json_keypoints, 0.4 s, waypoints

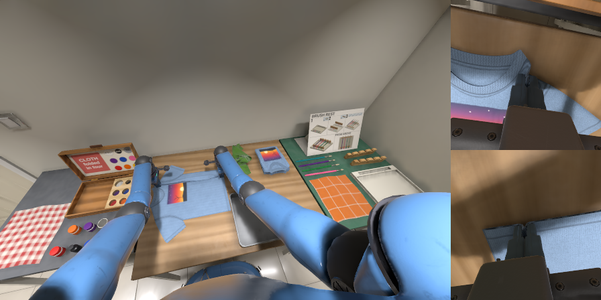R 641 -87 19, 1 0 -100, -100 0 -1, 5. L 643 306 19, 1 0 -100, 100 1 1, 4. Base. Camera 110 -14 845, 66 -12 -74, -18 -98 0
{"right": {"points": [639.5, -87.8, 139.4, 653.6, -87.3, 19.6, 628.6, -87.4, 19.3]}, "left": {"points": [641.9, 306.3, 138.8, 655.5, 306.1, 19.0, 631.5, 306.0, 18.7]}, "base": [0.0, 0.0, 0.000]}

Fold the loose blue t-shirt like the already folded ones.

{"right": {"points": [641.3, -88.8, 172.0, 651.2, -88.7, 52.0, 631.2, -88.8, 52.0]}, "left": {"points": [644.6, 307.8, 172.4, 654.4, 307.5, 52.4, 634.4, 307.4, 52.5]}, "base": [0.2, -0.3, 0.000]}
